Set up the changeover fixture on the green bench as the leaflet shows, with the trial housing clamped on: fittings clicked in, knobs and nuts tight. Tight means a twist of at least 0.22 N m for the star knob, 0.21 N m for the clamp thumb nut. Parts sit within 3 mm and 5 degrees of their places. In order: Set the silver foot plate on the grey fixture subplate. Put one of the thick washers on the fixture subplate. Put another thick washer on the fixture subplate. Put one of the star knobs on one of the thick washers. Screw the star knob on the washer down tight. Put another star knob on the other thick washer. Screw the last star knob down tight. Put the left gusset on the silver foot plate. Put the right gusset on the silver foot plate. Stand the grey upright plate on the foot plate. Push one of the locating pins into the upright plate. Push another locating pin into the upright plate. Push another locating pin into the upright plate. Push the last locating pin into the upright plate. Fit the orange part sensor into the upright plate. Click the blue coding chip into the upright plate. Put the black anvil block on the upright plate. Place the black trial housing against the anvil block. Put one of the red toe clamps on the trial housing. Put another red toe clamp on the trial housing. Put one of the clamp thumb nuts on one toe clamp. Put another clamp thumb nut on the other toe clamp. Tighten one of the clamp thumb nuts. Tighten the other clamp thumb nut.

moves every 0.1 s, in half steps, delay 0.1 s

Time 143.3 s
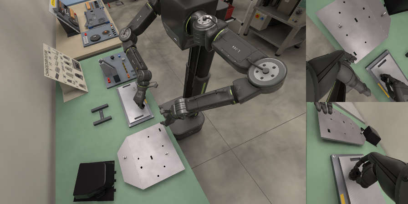C555 R464690376501600499450499413004t497530600i518556605m505537555r492534549l482534545e448623465 L494669345447548569496416555081t513511603i517411604m503410605r489410602l476412586e580588330

hold
Rt523538476i504457470m500501499r500501499l500501499
hold
R488496506503500502500t516526489i499467483
R488496506503496502500t503505499i499494498m500499500r500499500l500499500
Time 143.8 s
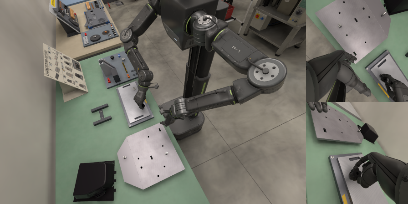C555 R464690376501600499446499416004t495530600i518556604m505538553r492534548l482534543e449624465 L494669345447548569496416555081t513511603i517411604m503410605r489410602l476412586e580588330

R490496507503488502500t500499500i500501500m500499501r500499501e492484497
R491496506502478501500t499499500i499503500e487480501
R493496507500470503500t499499499i499502500e484476501
R494498505500464503500t500499499i499502500
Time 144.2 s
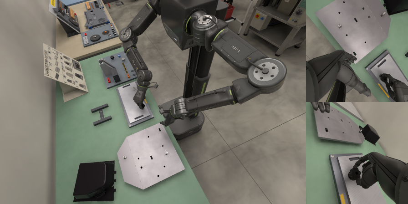C555 R464690376500600500451500413008t496527601i520558605m505537554r492534548l482533543e448622465 L494669345447548569496416555081t513511603i517411604m503410605r489410602l476412586e580588330

R497498505500466500500t505490501i498507500m500500502r500500502l500500502
R498498503500472500500t511484503i496513500m500500505r500499502
R500498503500480500500t513487504i494514500m500499506r500501504l501500505
R502498501500488500500t511493503i495507500m500500505r500500504
